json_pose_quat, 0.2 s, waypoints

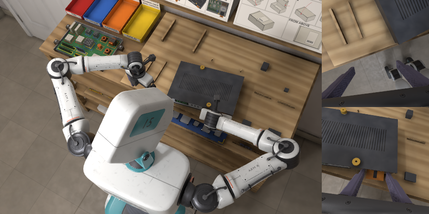R 482 -143 57, 50 4 -87, 8 -100 0, 64. L 444 224 106, 0 0 -100, -26 -97 0, 128. Base. Camera -147 -293 1448, 36 27 -89, 42 -90 -10
{"right": {"position": [0.482, -0.143, 0.057], "rotation": [0.009, -0.965, -0.039, -0.258], "gripper": 0.064}, "left": {"position": [0.444, 0.224, 0.106], "rotation": [0.001, -0.991, 0.132, -0.002], "gripper": 0.128}, "base": [0.000, 0.000, 0.000]}

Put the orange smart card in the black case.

{"right": {"position": [0.477, -0.143, 0.062]}}
